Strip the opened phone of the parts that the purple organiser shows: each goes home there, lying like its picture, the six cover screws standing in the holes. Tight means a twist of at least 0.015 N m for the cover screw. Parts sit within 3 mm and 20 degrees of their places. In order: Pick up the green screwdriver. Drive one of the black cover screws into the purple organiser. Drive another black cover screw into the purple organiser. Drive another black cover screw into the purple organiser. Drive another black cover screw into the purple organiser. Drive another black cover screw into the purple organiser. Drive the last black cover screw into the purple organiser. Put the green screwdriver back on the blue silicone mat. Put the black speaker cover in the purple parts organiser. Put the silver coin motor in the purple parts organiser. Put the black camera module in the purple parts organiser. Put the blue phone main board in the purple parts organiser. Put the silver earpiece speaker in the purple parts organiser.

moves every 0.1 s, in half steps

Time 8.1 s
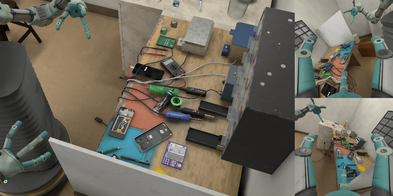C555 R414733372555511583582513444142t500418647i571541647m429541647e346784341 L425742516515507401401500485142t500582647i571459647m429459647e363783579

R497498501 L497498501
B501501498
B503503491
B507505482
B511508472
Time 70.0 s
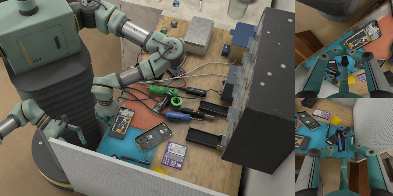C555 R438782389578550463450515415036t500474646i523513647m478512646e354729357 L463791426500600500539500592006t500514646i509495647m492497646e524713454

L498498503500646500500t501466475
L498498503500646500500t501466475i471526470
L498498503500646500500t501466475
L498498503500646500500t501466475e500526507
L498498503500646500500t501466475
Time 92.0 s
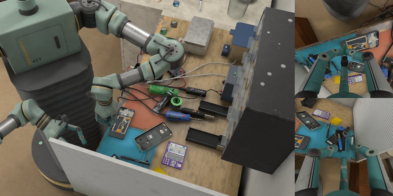C555 R438782389578550463450515415036t500474646i523513647m478512646e354729357 L463791425500600500520500598006t500514646i509495647m492497646e525718455

L497498505500646500500t501466476i470526469e500524507
L497498505500646500500
L499498504500646500500
L499498504498646499500
L499496504498646499500e501524510
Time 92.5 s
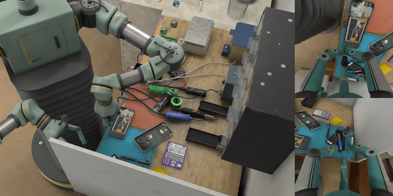C555 R438782389578550463450515415036t500474646i523513647m478512646e354729357 L463791426500600500592500539006t500514646i509495647m492497646e525722456

L499498504500646500500
L501498506500646500500
L502498504500646500500
L502498504500646500500e500526512
L501496503498646499500
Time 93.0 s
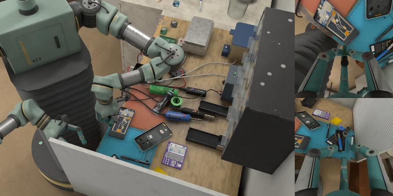C555 R438782389578550463450515415036t500474646i523513647m478512646e354729357 L463791427500600500572500430006t500514646i509495647m492497646e525727459

L501498503500646500500
L502496501500646500500
L502498501500646500500e497530512
L503498499498646499500
L500498500500646500500
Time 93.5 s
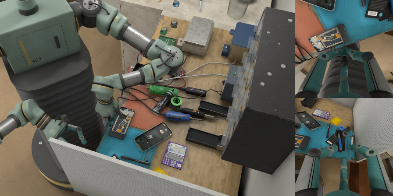C555 R438782389578550463450515415036t500474646i523513647m478512646e354729357 L464791427500600500474500404006t500514646i509495647m492497646e524733461

L501498498500646500500t501466475i471527469m525520477
L499498497500646500500e493532507
L499498497500638500500
L497500501500598500500
L499502502500552500500
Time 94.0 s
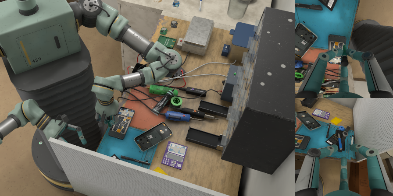C555 R438782389578550463450515415036t500474646i523513647m478512646e354729357 L464791426500600500407500464006t500514646i509495647m492497646e523738462

hold
Lt501470480i477525476m519517484
Lt501473483i480522481m515515487
Lt501473483
Lt501473483
Lt501472482
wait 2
L499498502
L499500502
